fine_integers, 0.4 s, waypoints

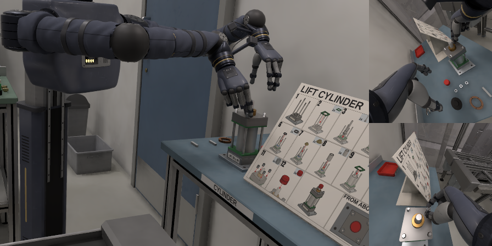R 602 111 166, 32 25 -91, 63 -78 1, 0, tips 15 36 124, 19 58 126, 7 45 63, -10 43 56, -22 41 51. L 545 330 216, 0 -1 -100, -87 49 0, 90, tips 15 6 124, 24 -99 125, 7 -99 125, -10 -40 66, -22 -39 59. Base. Camera 1056 -956 427, -51 82 -26, 83 54 9
60201,11131,16625,-27822,-9808,-5922,48,1451,3567,12432,1862,5768,12596,657,4463,6276,-973,4270,5594,-2181,4146,5118,54483,33048,21646,15834,-27093,65,8987,1476,571,12441,2351,-9910,12550,668,-9922,12521,-1001,-4032,6604,-2156,-3928,5923,0,0,0

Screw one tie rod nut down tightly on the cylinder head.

60185,11060,16695,-27858,-9726,-5908,0,2099,5343,11845,1869,4030,11887,657,4465,6266,-982,4324,5565,-2106,4059,5196,54415,32906,21610,15830,-27098,36,8984,1480,651,12436,2352,-9912,12548,665,-9904,12521,-1003,-4038,6620,-2071,-3867,5852,-9,2,1
